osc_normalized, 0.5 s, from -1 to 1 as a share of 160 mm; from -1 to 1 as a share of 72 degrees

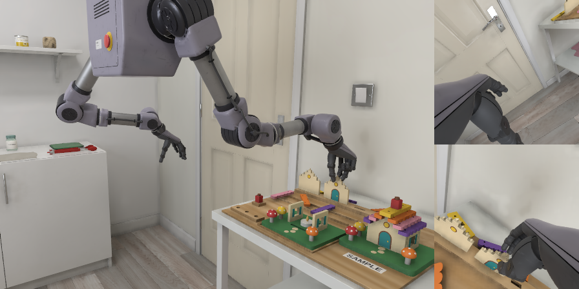R 636 -259 907, -1 1 -100, 100 -1 -1, 22, tips 15 28 124, 22 65 125, 5 66 125, -11 40 66, -27 38 59. L 329 387 892, 0 1 -100, -100 0 0, 96, tips 15 12 123, 26 -105 124, 5 -106 125, -16 -106 122, -40 -102 103. Base. Camera -385 -923 1237, 58 79 -18, 81 -59 1

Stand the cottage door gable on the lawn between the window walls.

[0.001, 0.001, -0.056, 0.000, 0.000, 0.000, 0.53, 0.000, 0.000, 0.000, 0.000, 0.000, 0.000, 0.000, 0.000, 0.000, 0.000, 0.000, 0.000, 0.000, 0.000, 0.000, 0.000, 0.000, 0.000, 0.000, 0.000, 0.000, -1.00, 0.000, 0.000, 0.000, 0.000, 0.000, 0.000, 0.000, 0.000, 0.000, 0.000, 0.000, 0.000, 0.000, 0.000, 0.000, 0.000, 0.000, 0.000]
